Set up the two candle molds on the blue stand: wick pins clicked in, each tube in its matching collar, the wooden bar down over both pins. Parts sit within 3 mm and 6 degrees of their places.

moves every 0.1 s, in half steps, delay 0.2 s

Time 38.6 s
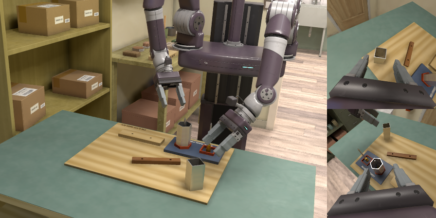C522 R518626582528568432407500462065e496518617 L544636511432569476467500594070e598539562

R488484515498510500500e505486523 L497504492500500500500
R493490509500506500500e502492512 L499500496
R497496504
hold
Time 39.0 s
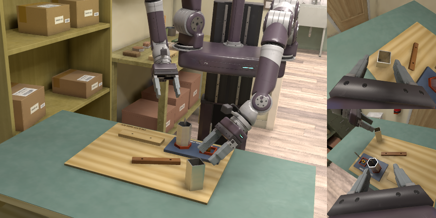C522 R513620587519567428404500473065e497513626 L541640507432569477468500595070e597545560

hold
hold
hold
hold
L492504503
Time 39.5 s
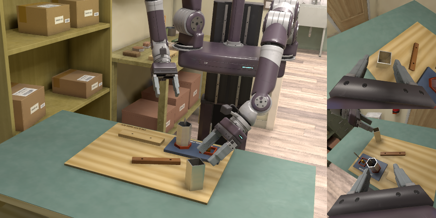C522 R513620587519567429403500474065e497512626 L541640507432569477468500595070e597545560

L479510505
L471524504
L469538504
L480538501
L492530501
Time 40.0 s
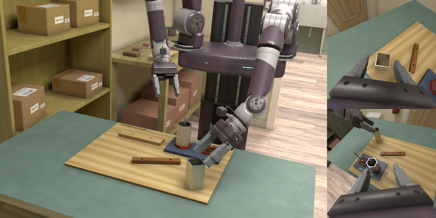C522 R513620587519567429403500474065e497512626 L537643507432569477468500595070e594548560

L498522502
L500514502
hold
hold
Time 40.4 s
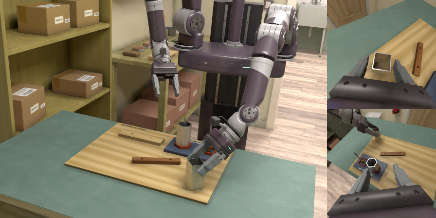C522 R513620587519567429403500474065e497512626 L534650507432569477468500595070e592556560

hold
L504500503500500500468
hold
hold
